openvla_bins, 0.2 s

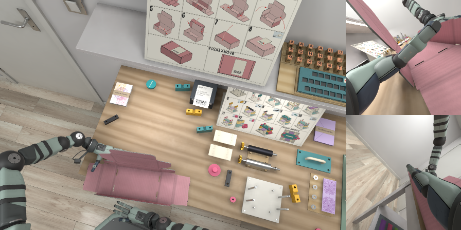R -187 449 1127, -38 20 90, -86 -44 -26, 23, tips 47 87 63, 23 121 81, 4 125 90, -15 122 81. L -285 224 1199, 33 67 67, -93 12 34, 81, tips 103 -3 28, 24 -120 83, 3 -130 85, -15 -121 82. Base. Camera 1980, -1 -35 -94

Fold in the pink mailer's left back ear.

127 135 129 128 128 129 74 128 128 128 128 128 128 128 128 128 129 128 129 130 120 133 138 130 127 255 128 128 128 127 128 128 128 128 129 128 128 128 128 128 128
